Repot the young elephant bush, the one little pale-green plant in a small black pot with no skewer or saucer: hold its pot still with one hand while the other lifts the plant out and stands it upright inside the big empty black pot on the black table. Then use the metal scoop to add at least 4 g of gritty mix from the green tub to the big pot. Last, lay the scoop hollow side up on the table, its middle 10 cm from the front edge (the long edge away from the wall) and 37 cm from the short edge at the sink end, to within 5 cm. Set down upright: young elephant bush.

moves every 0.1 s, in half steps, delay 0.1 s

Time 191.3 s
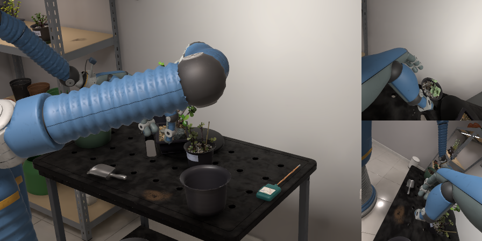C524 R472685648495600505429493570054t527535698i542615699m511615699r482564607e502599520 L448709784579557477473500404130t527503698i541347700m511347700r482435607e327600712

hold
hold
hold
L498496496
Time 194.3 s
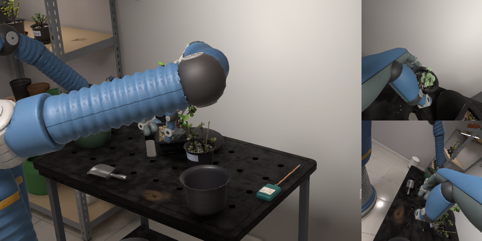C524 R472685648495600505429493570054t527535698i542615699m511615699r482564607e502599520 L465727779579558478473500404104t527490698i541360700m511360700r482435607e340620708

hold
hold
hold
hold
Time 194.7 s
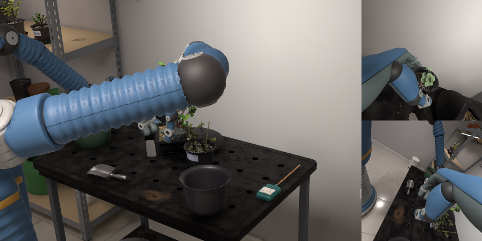C524 R471685648495600505429493570054t527535698i542615699m511615699r482564607e502599520 L465727779579558478473500404104t527490698i541360700m511360700r482435607e340620708

hold
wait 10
Lt500496500i500505500m500506500
Lt500490500i500512500m500512500
Lt500490500i500512500m500512500
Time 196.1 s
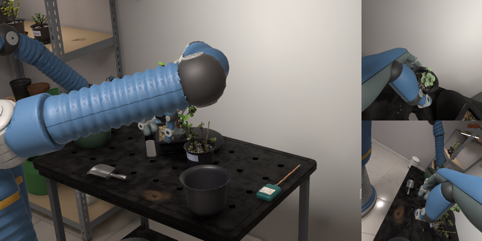C524 R471685648495600505429493570054t527535698i542615699m511615699r482564607e502599520 L465727779579558478473500404099t527488698i541364700m511364700r482435607e340620708

Lt500491500i500512500m500512500
Lt500501500i500501500m500501500
Lt500493499i500503499m500503499r500500497
Lt500486499i500506499m500505498r500500495
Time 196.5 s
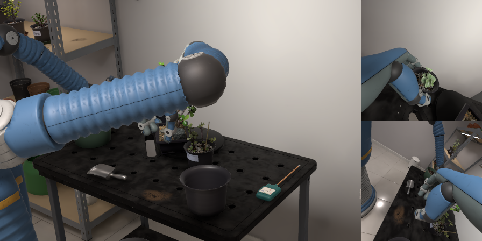C524 R471685648495600505429493570054t527535698i542615699m511615699r482564607e502599520 L465727779579558478473500404087t527484698i542372700m511372700r482435607e340620708

Lt500483499i500508500m500507499r500500495
Lt501484499i499509500m500508499r500500495
Lt501484499m500508499r500500495
Lt501484499m500508499r500499495
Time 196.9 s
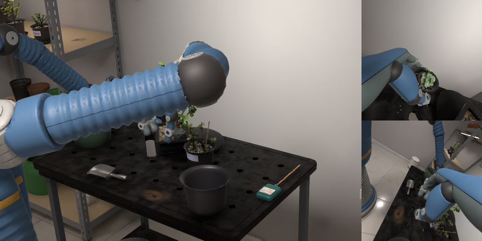C524 R471685648495600505429493570054t527535698i542615699m511615699r482564607e502599520 L465727779579558478473500404083t526481698i542373700m511373700r482435600e340620708

Li500509499r500499496
Lt501484499m500508498r500499496
Lt501483499r500499496
hold
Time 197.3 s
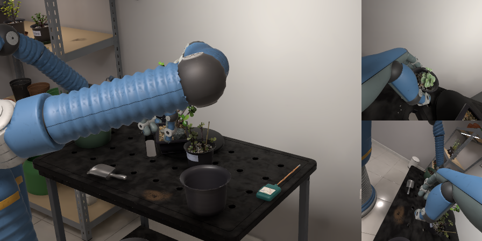C524 R471685648495600505429493570054t527535698i542615699m511615699r482564607e502599520 L465727779579557478473500404082t526481698i542374700m511374700r482434594e340620708

Lr500498497
hold
hold
L496486494
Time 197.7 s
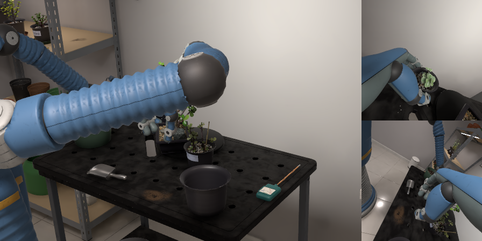C524 R471685648495600505429493570054t527535698i542615699m511615699r482564607e502599520 L465727779579557478473500404081t526481698i542374700m511374699r481432590e340620708

L494470497
L490442497
L488414497
L473392494500502500500e478422502
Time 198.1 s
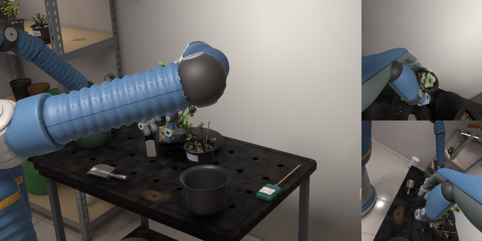C524 R472685648495600505429493570054t527535698i542615699m511615699r482564607e502599520 L464722779579557479474500403081t526481698i542374700m511374699r481432590e340617708

L455380488500504500500
L426392478498506500500
L401414466498508500500
L380442458498510500500
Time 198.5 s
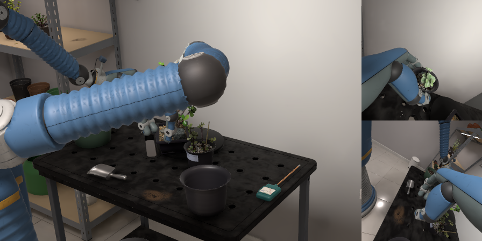C524 R472685648495600505429493570054t527535698i542615699m511615699r482564607e502599520 L456704778579558480474501403081t526481698i542374700m511374699r481432590e335598707

L372460453498512500500
L371470445496514500500e405446520
L376474432496516498500e407452518
L385478417494516499500
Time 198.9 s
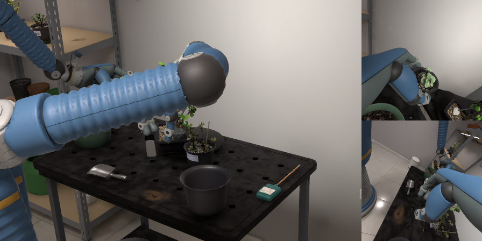C524 R471685648495600505429493570054t527535698i542615699m511615699r482564607e502599520 L435697772578558478471502404081t526481698i542374700m511374699r481432590e322582707

L393482403496516498500
L408486389496516500500
L423490376496516500500
L437494369496516500500e467470491
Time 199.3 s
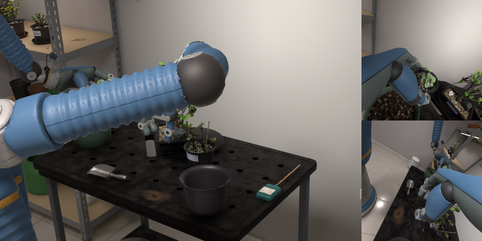C524 R471685648495600505429493570054t527535698i542615699m511615699r482564607e502599520 L417695756577558473466502406081t526481698i542374700m511374699r481432590e309571707

L444496364494516501500e477474488
L454498361496518500500
L466500358496518498500
L488502359496518498500
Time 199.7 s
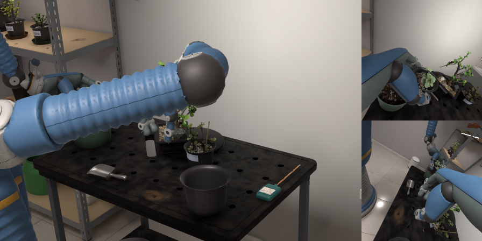C524 R471685648495600505429493570054t527535698i542615699m511615699r482564607e502599520 L408694735575558469460502408081t526481698i542374700m511374699r481432590e306563703

L514504360496518498500
L543506366496520500500e557506485
L566510374496520500500e575512480
L580514383496518500500e586520477
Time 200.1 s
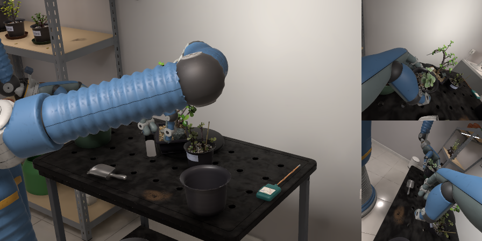C524 R471685648495600505429493570054t527535698i542615699m511615699r482564607e502599521 L410695712572558462453501412081t526481698i542374700m511374699r481432590e310561699

L589520388498516500500e592526474
L591524394498512500500e598534474
L592530398498510500500e604540469
L594534402
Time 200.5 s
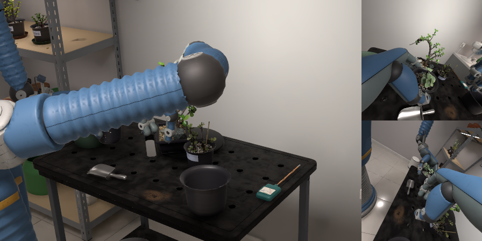C524 R472685648495600505429493570054t527535698i542615699m511615699r482564607e502599521 L426699693569558456446500416081t526481698i542374700m511374699r481432590e325563694

L594538404500506498500
L596538404500506498500
L596538406e598552450
L596538406500504500500e596550444
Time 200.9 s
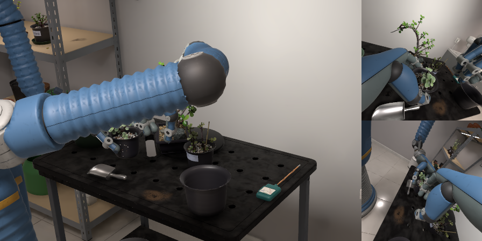C524 R472685648495600505429493570054t527535698i542615699m511615699r482564607e502599521 L442706677567557453443500418081t526481698i542374700m511374699r481432590e342570688

L596538406502504500500e588554446
L593538408502504500500e568564472
L589538410502504500500e546574498
L576536423500504498500e535576509
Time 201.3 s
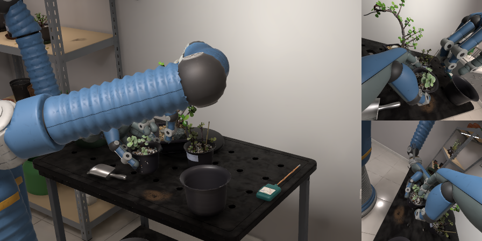C524 R472685648495600505429493570054t527535698i542615699m511615699r482564607e502599521 L459713661565557451440500420081t526481698i542374700m511374699r481432590e356578680

L561536439e529574510
L544536456e519572516
L533538467e517568515
L524538478e517564511
